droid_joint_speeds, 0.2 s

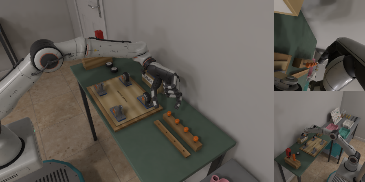R joints 0 50 59 -96 93 8, 741 -250 91, -51 -69 -51, 80 -60 0, 41, tips 21 24 177, 22 109 178, 8 62 105, -14 57 94, -31 55 85. Torso joints 356. Base. Camera 321 -718 665, 39 68 -62, 85 -52 -3

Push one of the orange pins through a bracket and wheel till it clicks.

[0.03, 0.21, -0.26, -0.08, 0.08, -0.23, 0.70, 0.000, 0.000, 0.000, 0.000, 0.000, 0.000, 0.000, 0.000, 0.000, 0.000, 0.000, 0.000, 0.000, 0.000, 0.000, 0.000, 0.000, 0.000, 0.00]
